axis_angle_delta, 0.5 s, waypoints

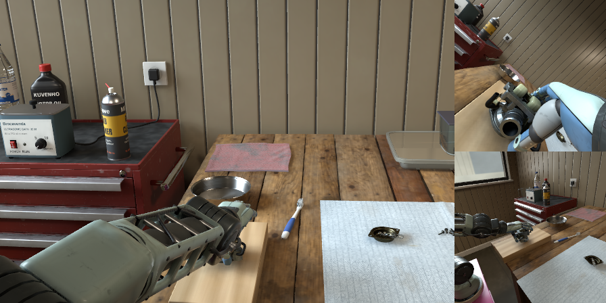R 616 -268 80, 49 -6 -87, 87 -8 49, 81, tips 13 -7 104, 17 86 105, 3 87 105, -10 87 102, -23 85 87. Camera -267 -422 561, 93 16 -33, 16 -99 -5

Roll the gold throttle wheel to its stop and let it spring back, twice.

position: -0.2 0.0 0.5; rotation: 0.12 0.99 -0.04 12.7; gripper: 8.0; thumb: 0.0 0.0 0.0; index: 0.0 -0.1 0.0; middle: 0.0 -0.2 0.1; ring: 0.0 0.0 0.0; little: 0.0 0.0 0.0
